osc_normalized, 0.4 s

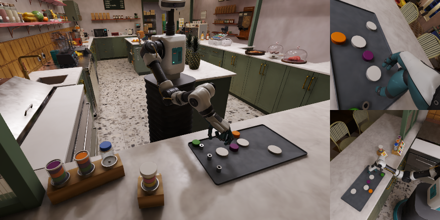R 623 -180 86, 0 0 -100, 88 48 0, 54, tips 15 12 124, 24 82 125, 6 82 126, -10 41 66, -21 39 60. Base. Camera 996 -711 580, -74 48 -48, 55 83 -2

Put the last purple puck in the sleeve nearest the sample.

[0.169, 0.442, -0.135, 0.000, 0.005, 0.232, -0.14, 0.000, 0.000, 0.000, 0.000, 0.000, 0.000, 0.000, 0.000, 0.000, 0.000, 0.000, 0.000, 0.000, 0.000, 0.000, 0.000, 0.000, 0.000]
